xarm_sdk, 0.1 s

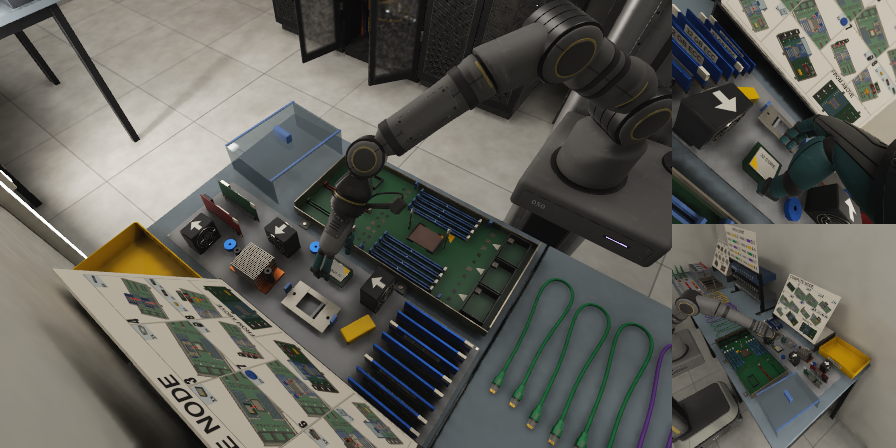R 559 -286 46, 2 0 -100, 100 0 2, 56, tips 13 5 105, 18 73 105, 3 74 105. Base. Camera 821 -34 684, -42 -40 -81, -63 77 -5
arm.set_servo_cartesian([559.5, -286.5, 46.2, 178.8, -0.2, 89.8])
arm.set_gripper_position(586)
arm.move_thumb(12.9, 5.5, 104.6)
arm.move_index(17.7, 73.4, 105.4)
arm.move_middle(3.5, 73.8, 105.4)
base.move(0.0, 0.0, 0.0)

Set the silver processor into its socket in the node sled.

arm.set_servo_cartesian([559.5, -286.5, 25.5, 178.1, 0.0, 89.8])
arm.set_gripper_position(590)
arm.move_thumb(12.9, 4.6, 104.6)
arm.move_index(17.7, 74.1, 105.2)
arm.move_middle(3.5, 73.6, 105.3)
